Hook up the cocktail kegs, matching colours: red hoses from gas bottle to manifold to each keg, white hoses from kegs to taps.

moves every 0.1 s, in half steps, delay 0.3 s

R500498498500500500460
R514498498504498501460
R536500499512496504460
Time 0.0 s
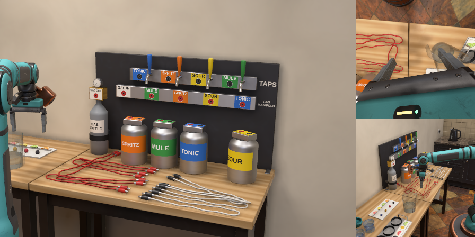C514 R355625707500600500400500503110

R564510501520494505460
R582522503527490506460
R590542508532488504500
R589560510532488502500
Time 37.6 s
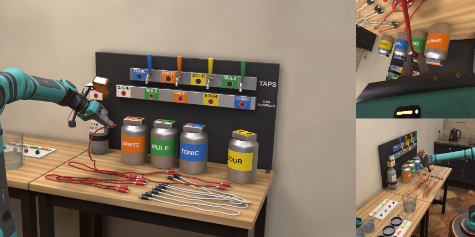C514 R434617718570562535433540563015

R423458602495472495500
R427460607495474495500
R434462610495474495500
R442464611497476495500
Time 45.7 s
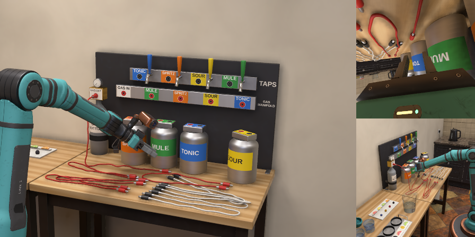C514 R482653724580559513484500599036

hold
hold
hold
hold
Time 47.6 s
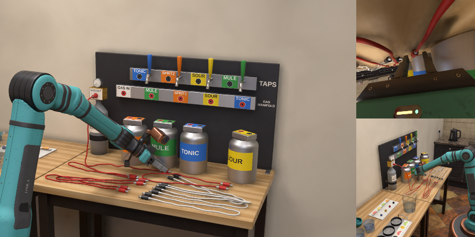C514 R492668725578561513484500599036

hold
hold
R498496498500500500465
hold
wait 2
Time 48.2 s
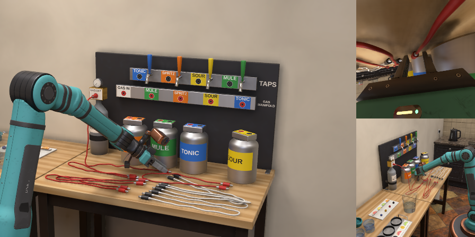C514 R492669725578561513484500599036

hold
hold
hold
hold
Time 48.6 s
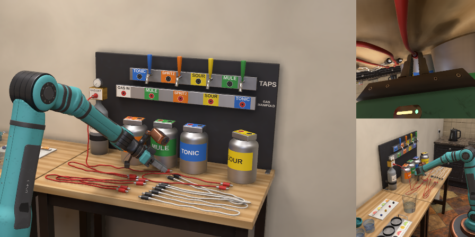C514 R492669725578561513484500599015

R486478496
R473454494
R455428492498494500500
R442416494498486502500
R432408499496478501500
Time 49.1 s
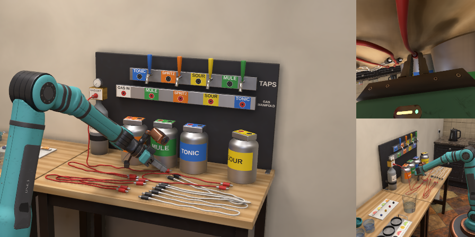C514 R491668725578561512484500599015

R426404506496472501500
R423402514494468501500
R422402521494464501500
R421402527494462501500
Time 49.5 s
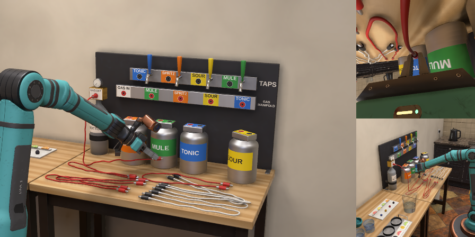C514 R481653725576562518475502597015

R421404533496460499500
R422406542496458499500
R423410546496456497500
R424412554498456498500
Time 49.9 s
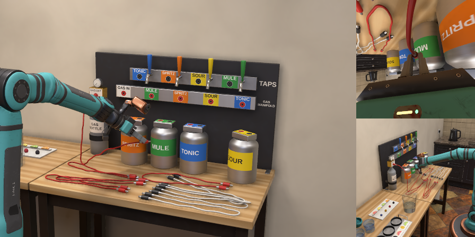C514 R467636729570563532454506589015

R427418561498456498500
R430422571499458496500
R433428577499458496500
R436434586501458494500
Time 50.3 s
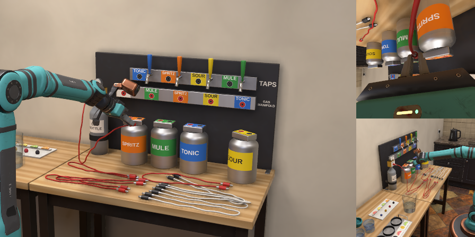C514 R453620738561564548433509574015

R440438595501458496500
R447446604501460494500
R457452609501464494500
R473464605503472496500
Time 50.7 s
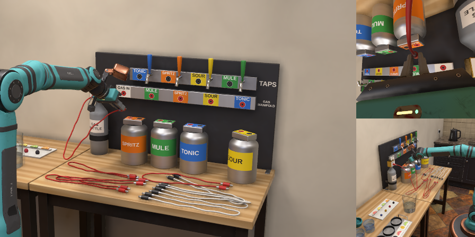C514 R441607752548563561416512554015

R490476598503480496500
R507488582
R514494562
R511496534
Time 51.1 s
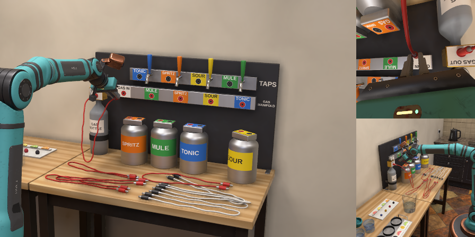C514 R435599771537561570408515535015

R506496513
hold
hold
hold
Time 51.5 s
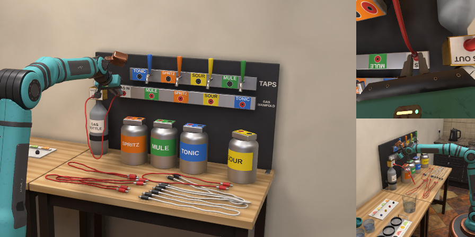C514 R437599782535561571407516532015

hold
R498498498
hold
hold
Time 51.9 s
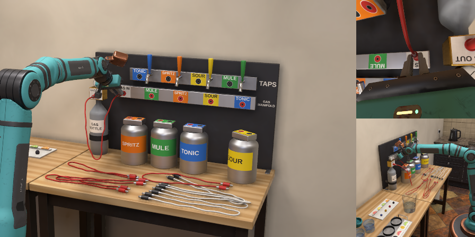C514 R437599782535560571407516533015

hold
hold
hold
hold
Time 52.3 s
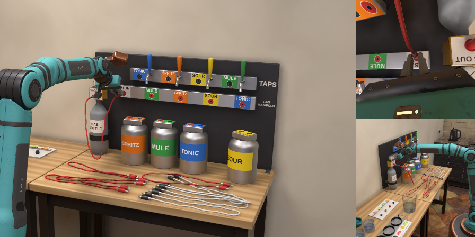C514 R437599782535561571407516533015

hold
hold
hold
hold
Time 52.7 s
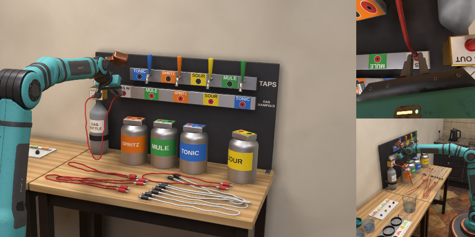C514 R437599782535561571407516533015

R500496500
R501496504
R503496510
R504496513
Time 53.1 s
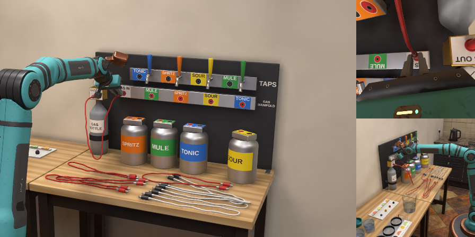C514 R437599782535561571407516533015

R504496513
R505496511
hold
R501496504
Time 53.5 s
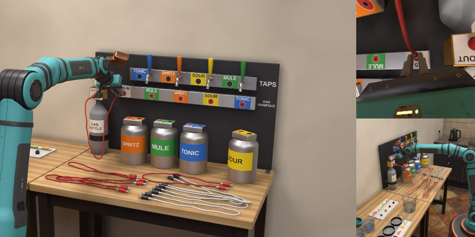C514 R438599784535561571407516533015

hold
hold
R501498504504498499500
R503498508
R506500517508498497500
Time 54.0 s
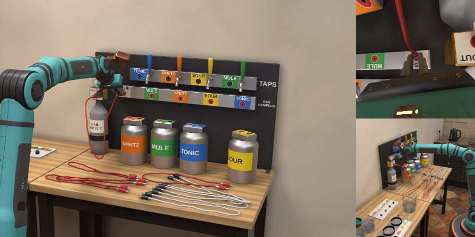C514 R438599785535561571407516533015

R509502525510500497500
R509504525
R509504525506498497500
R505504519502498498500
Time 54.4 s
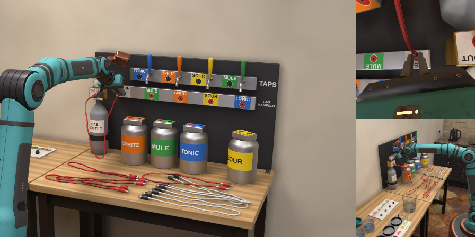C514 R438599786535560572407516532015

R505502519500500500500
R505504519502500498500
R506504517506498497500
R505502511506498499500
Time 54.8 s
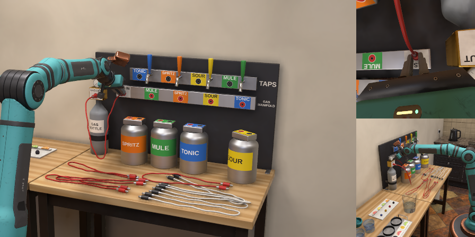C514 R439599787535559573407515532015

R501500504502498500500
R498498498498500502500
R497496494
R497496494498500502500
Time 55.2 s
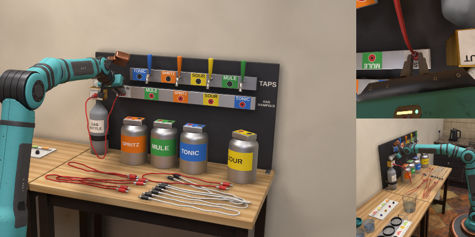C514 R439599787535559573407516532015

hold
hold
hold
R499496496500500500500
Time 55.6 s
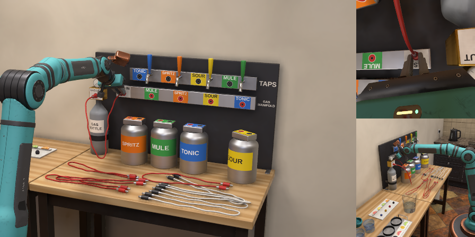C514 R439599787535560572407515532015

hold
hold
hold
R497496495500500500510
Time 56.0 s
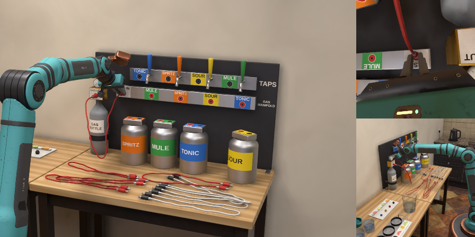C514 R439599787535560572407515532015

hold
hold
hold
R495492491
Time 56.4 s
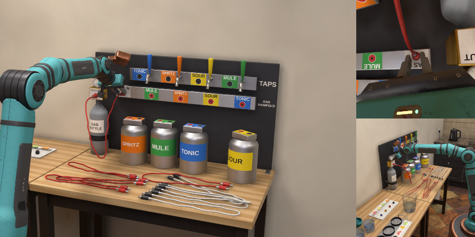C514 R439598787535560572407515532025

R488478472498500500500
R479462449498502500500
R478448428498504500500
R492448414500510502500
R527464405499520504500
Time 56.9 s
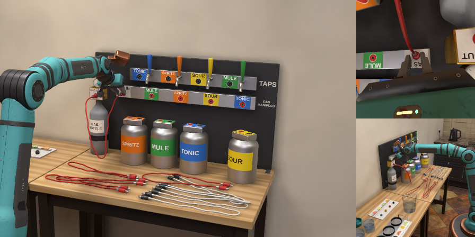C514 R438598786534560572407515532025

R562486402499530506500
R588506405499538506500
R597516411499540506500
R603524415499540506500
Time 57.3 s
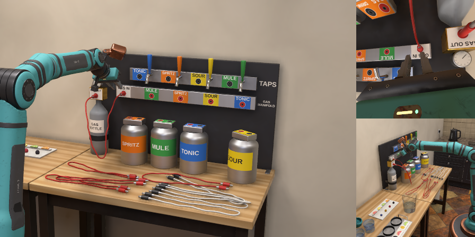C514 R437589771538561570408514537025

R606528422499540506500
R607532424499542506500
R607534426499542504500
R607536428499542504500
